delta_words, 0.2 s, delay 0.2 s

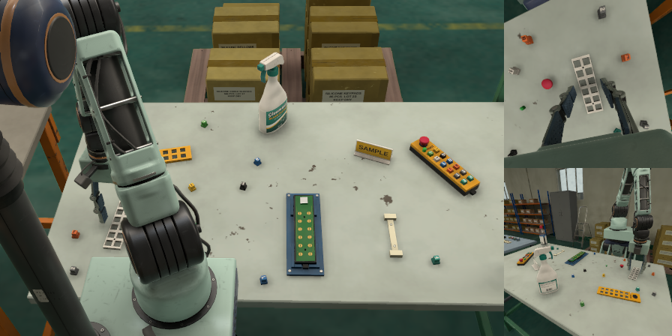R -351 1046 831, -2 99 -15, -99 0 13, 59. Base. Camera 1085, -2 73 68, 100 3 0

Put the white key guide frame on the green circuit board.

R down 14 tipaway 0 B500500500
